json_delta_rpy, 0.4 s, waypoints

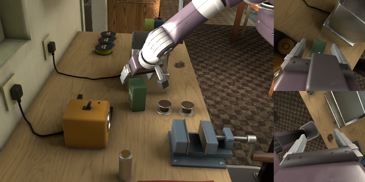R 407 -111 255, 1 37 -93, 95 -30 -11, 94. L 623 159 116, 27 -55 -79, -90 -44 0, 89. Camera 620 963 556, 0 -85 -53, -100 -3 4

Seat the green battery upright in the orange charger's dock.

{"right": {"position": {"x": 0.7, "y": 0.3, "z": -0.2}}, "left": {"position": {"x": 1.1, "y": -2.1, "z": -49.4}, "rotation": {"roll": 0.0, "pitch": 0.1, "yaw": 0.5}}}
